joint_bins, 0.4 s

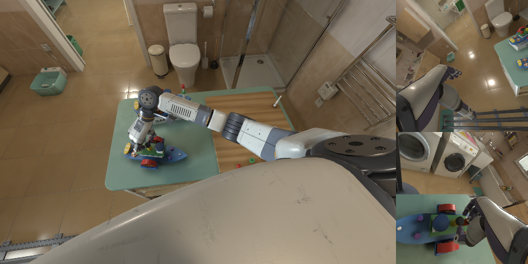R joints 41 8 -53 81 71 -86 -69, 454 65 116, 3 1 -100, -51 86 0, 17, tips 17 24 107, 17 69 108, 7 43 74, -10 41 64, -22 39 59. L joints -49 78 99 113 95 -103 11, 338 506 531, 0 0 -100, -100 0 0, 96, tips 15 12 123, 21 -106 124, 4 -106 125, -13 -107 122, -28 -104 102. Torso joints 873. Base. Head -23 60. Camera 111 -26 707, 46 -20 -87, -39 -92 0

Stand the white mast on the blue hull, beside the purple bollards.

115 166 148 164 136 127 143 30 128 129 128 128 127 128 128 128 128 128 128 128 128 128 128 128 128 128 128 128 128 128 255 128 128 128 128 128 128 128 128 128 128 128 128 128 128 128 128 128 128 128 128 128
